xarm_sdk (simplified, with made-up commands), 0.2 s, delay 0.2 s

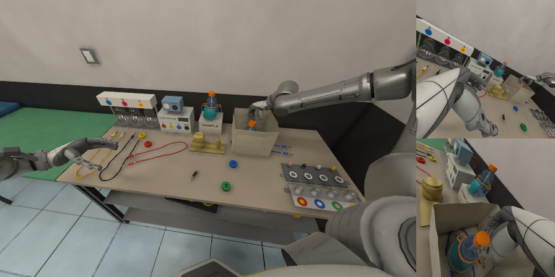R 653 -453 165, 0 0 -100, 97 24 0, 29, tips 15 28 134, 26 75 136, 7 71 135, -11 68 131. L 571 226 223, -30 -87 -39, -95 32 0, 91, tips 10 2 133, 25 -104 136, 6 -105 135, -11 -106 132. Base. Head -18 42. Camera 134 -26 609, 71 -23 -67, -31 -95 0
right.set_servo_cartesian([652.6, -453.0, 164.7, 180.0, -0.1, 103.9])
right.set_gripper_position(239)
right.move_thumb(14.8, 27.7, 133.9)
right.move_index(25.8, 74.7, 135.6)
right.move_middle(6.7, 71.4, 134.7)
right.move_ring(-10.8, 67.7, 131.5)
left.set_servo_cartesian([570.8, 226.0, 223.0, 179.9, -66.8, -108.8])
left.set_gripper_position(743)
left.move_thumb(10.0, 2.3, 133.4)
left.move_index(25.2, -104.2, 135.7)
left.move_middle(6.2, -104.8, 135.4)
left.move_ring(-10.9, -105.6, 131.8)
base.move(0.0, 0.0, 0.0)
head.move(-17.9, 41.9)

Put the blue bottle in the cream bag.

right.set_servo_cartesian([652.7, -453.0, 164.6, 180.0, -0.1, 103.9])
right.set_gripper_position(269)
right.move_thumb(14.7, 26.0, 133.9)
right.move_index(25.9, 76.5, 135.6)
right.move_middle(6.4, 73.7, 134.8)
right.move_ring(-10.8, 69.7, 131.5)
left.set_servo_cartesian([571.0, 225.9, 222.9, 179.9, -66.9, -108.8])
left.set_gripper_position(744)
left.move_thumb(10.1, 2.2, 133.4)
left.move_middle(6.2, -105.1, 135.3)
left.move_ring(-10.8, -105.3, 131.7)
